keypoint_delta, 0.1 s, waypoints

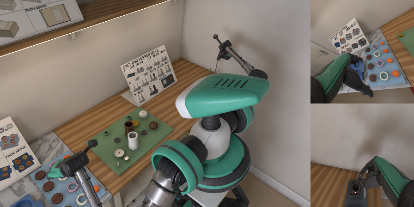R 467 830 1465, -26 90 35, 81 0 59, 2, tips 15 35 125, 16 60 126, 7 43 69, -10 41 61, -21 40 56. L -334 798 481, 0 100 0, 88 0 -47, 96, tips 15 12 123, 21 -106 124, 4 -106 125, -13 -107 122, -28 -104 102. Base. Camera 1037, 0 65 76, 100 0 0

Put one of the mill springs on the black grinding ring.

R495507505504499503496499498t500503499i500496499m500500501r500499501l500500501 L499499501502500499503502499 B500501500
